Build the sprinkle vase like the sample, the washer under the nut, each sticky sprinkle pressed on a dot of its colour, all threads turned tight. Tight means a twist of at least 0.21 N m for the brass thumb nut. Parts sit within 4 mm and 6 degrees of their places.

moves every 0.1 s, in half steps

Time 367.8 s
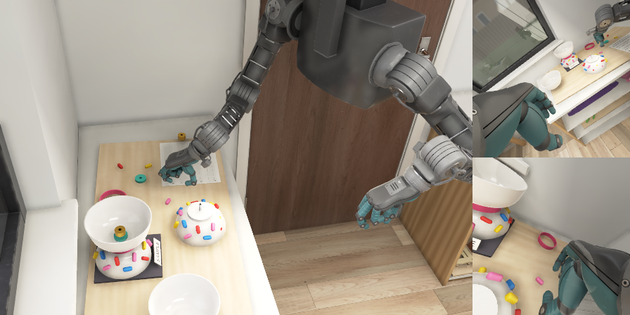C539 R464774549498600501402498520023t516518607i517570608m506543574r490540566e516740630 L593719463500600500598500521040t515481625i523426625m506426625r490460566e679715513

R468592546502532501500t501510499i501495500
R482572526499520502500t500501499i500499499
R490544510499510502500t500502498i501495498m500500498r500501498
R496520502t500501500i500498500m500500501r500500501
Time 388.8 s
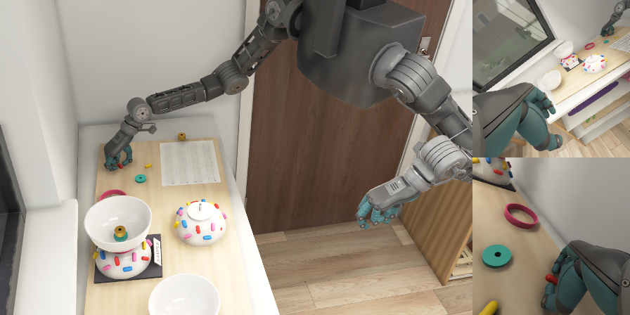C539 R410796592499600499425498434011t517528606i518565607m506543574r490540567e506734651 L593719463500600500598500521040t515481625i523426625m506426625r490460566e679715513

hold
Ri500495500
R502498501t500501500
Rt500502500i500497500
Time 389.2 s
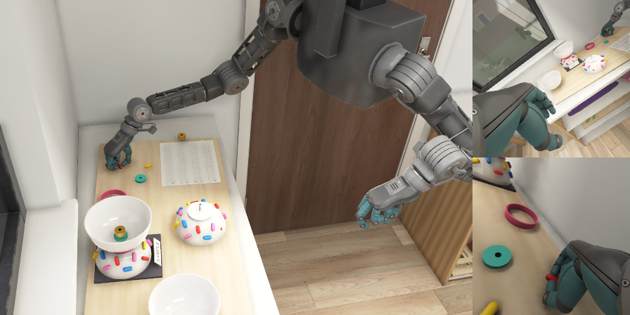C539 R410796592499600499425498434003t517533606i518560608m506543574r490540567e506735651 L593719463500600500598500521040t515481625i523426625m506426625r490460566e679715513

R499496502t500503500
R500494500t500501499i500497499r500500499
R500494500t501503498i501495498m500500497r500500497
R500494500t501505497i501493497
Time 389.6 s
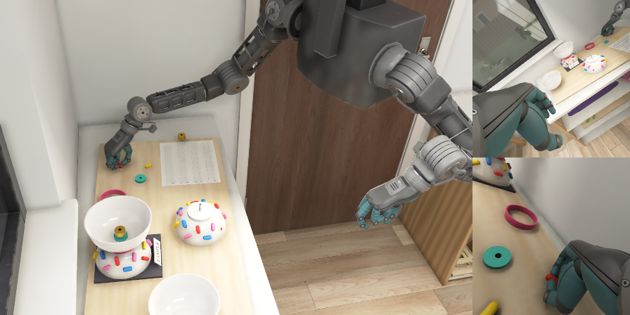C539 R410795592499600499425498434001t517535606i518557608m506543573r490540565e506734652 L593719463500600500598500521040t515481625i523426625m506426625r490460566e679715513

R500490500m500500497r500500497
R500488500t500506497i501493497m500500497r500500497
R500492500m500500497r500500497
Rt500506498i501494497m500500497r500500497
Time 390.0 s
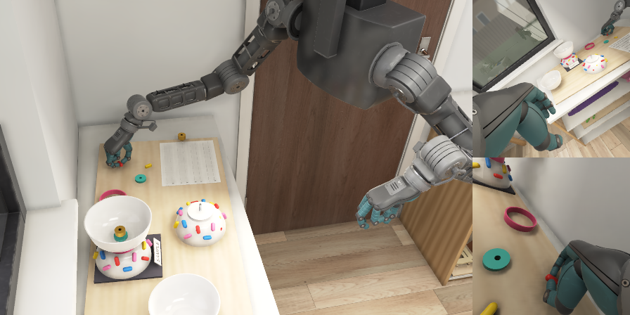C539 R410793592499600499425498434000t518535606i518557608m506543570r490540562e506734652 L593719463500600500598500521040t515481625i523426625m506426625r490460566e679715513

Rt501505498i501495497m500500497r500501497
Rt501504499i501496498m500500497r500501497
R500496500t500502499i500497498
R506474495502500501500i500498499m500501499r500501500
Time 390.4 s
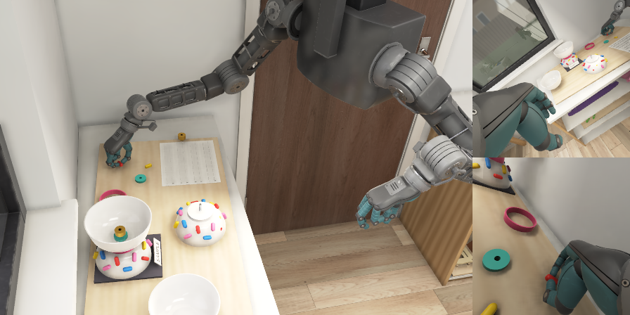C539 R410793592499600499425498434000t518535606i518557608m506543566r490541558e506734652 L593719463500600500598500521040t515481625i523426625m506426625r490460566e679715513

R516446487503498502500t500501499m500501501r500501501
R538420470510490507500m500500502r500500502e515506510
R559406453516484511500m500500503r500500503
R575406437520480514500m500500503
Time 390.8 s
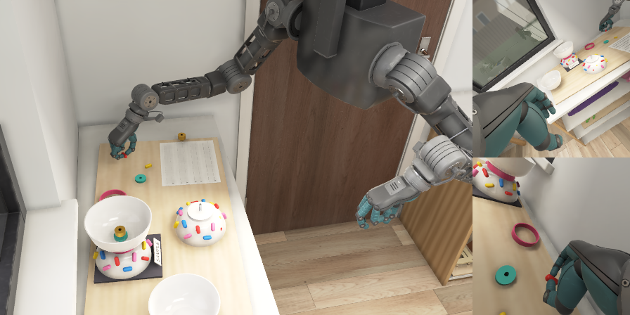C539 R415780588495600504429499430001t518534606i518557608m506544567r490541559e509735655 L593719463500600500598500521040t515481625i523426625m506426625r490460566e679715513

R583414433523478513500t500501500r500500502
R588426429523478513500
R591434424523478513500
R597446419523478513500t500502499
